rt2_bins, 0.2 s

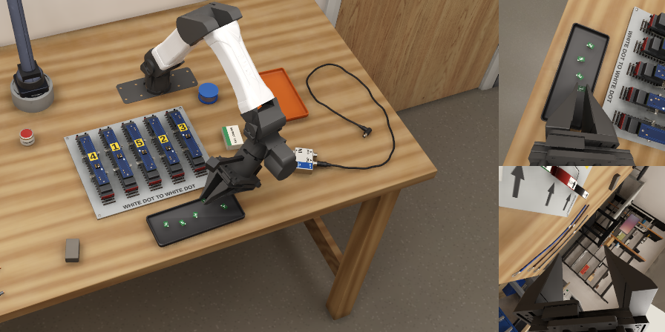R 297 -360 127, 74 47 -49, -6 76 64, 75. L 459 260 49, 10 -57 -82, -99 -17 -1, 14. Camera 1419 -242 1541, -53 33 -78, 42 90 10

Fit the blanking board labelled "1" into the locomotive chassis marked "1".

0 128 128 128 128 128 128 0 103 109 145 128 129 122 222
